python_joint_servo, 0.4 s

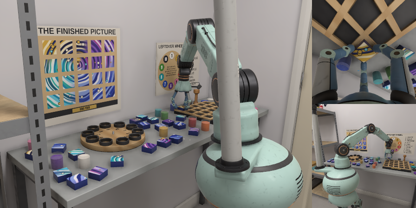R joints 50 51 68 7 57 -147, 389 -483 892, 0 1 -100, -5 100 1, 52, tips 0 -34 146, 29 16 146, -31 17 146. Torso joints 279. Base. Camera -272 890 1297, 50 -83 -25, -85 -52 2
arm.servo_j([0.872, 0.884, 1.192, 0.129, 0.994, -2.557])
arm.gripper.move(0.052)
arm.move_thumb(0.000, -0.034, 0.146)
arm.move_index(0.029, 0.016, 0.146)
arm.move_middle(-0.031, 0.017, 0.146)
torso.move(0.279)
base.move(0.000, 0.000, 0.000)

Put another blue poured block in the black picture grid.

arm.servo_j([0.872, 0.857, 1.193, 0.127, 1.020, -2.554])
arm.gripper.move(0.057)
arm.move_thumb(0.000, -0.037, 0.146)
arm.move_index(0.031, 0.019, 0.146)
arm.move_middle(-0.034, 0.019, 0.146)
